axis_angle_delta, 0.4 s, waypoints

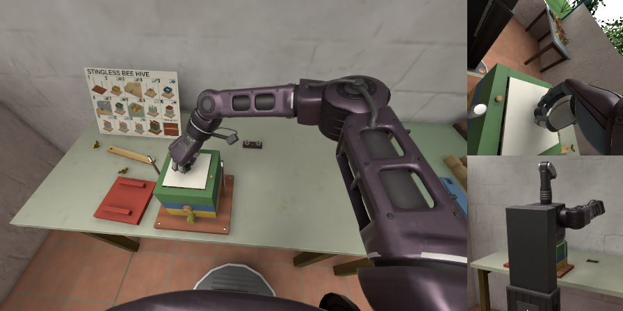R 400 162 219, 14 20 -97, -79 61 1, 12, tips 12 25 104, 20 51 105, 5 50 105, -8 35 50, -18 34 45. Base. Camera 126 5 647, 60 5 -80, 8 -100 0

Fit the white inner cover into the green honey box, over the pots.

position: 0.0 0.0 -0.7; rotation: -0.69 0.64 0.33 1.5; gripper: 0.0; thumb: 0.0 0.7 -0.2; index: 0.0 -0.3 -0.1; middle: 0.0 -0.4 -0.1; ring: 0.0 -0.1 0.1; little: 0.0 0.0 0.0
base: 0.0 0.0 0.0
